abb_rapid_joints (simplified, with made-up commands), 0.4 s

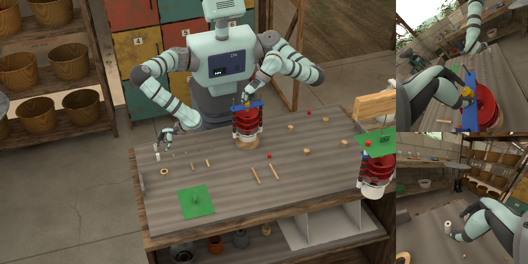R joints 104 67 -122 116 -134 122 5, 378 -398 78, 29 -51 -81, -87 -50 0, 23, tips 12 15 104, 13 63 105, 5 37 62. L joints 74 38 -34 111 118 -101 57, 406 -4 253, -22 -13 -97, -50 87 -1, 19, tips 13 -18 104, 13 -62 106, 5 -36 61. Torso joints 269. Base. Camera 1873 -493 1306, -78 14 -62, 24 97 -8
T_ROB_R: MoveAbsJ [103.5,67.5,-122.4,116.2,-134.4,121.8,4.6], v10, fine, tool0;
T_ROB_R: g_MoveTo 22.7;
T_ROB_R: Set_thumb [12.3,14.8,104.2];
T_ROB_R: Set_index [12.8,63.4,105.2];
T_ROB_R: Set_middle [5.3,36.8,61.9];
T_ROB_L: MoveAbsJ [73.8,38.1,-34.2,111.0,117.6,-101.0,56.9], v10, fine, tool0;
T_ROB_L: g_MoveTo 18.8;
T_ROB_L: Set_thumb [12.8,-17.6,104.4];
T_ROB_L: Set_index [13.0,-61.7,105.8];
T_ROB_L: Set_middle [5.2,-36.4,61.4];
Set_torso [269.5];
Set_base [0.0,0.0,0.0];

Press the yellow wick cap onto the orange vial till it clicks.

T_ROB_R: g_MoveTo 23.0;
T_ROB_R: Set_thumb [12.4,14.6,104.2];
T_ROB_R: Set_middle [5.3,36.8,62.0];
T_ROB_L: MoveAbsJ [74.5,38.4,-34.1,110.7,118.3,-101.2,57.0], v10, fine, tool0;
T_ROB_L: g_MoveTo 19.3;
T_ROB_L: Set_thumb [12.9,-17.3,104.4];
T_ROB_L: Set_index [13.0,-62.2,105.8];
T_ROB_L: Set_middle [5.2,-36.4,61.6];
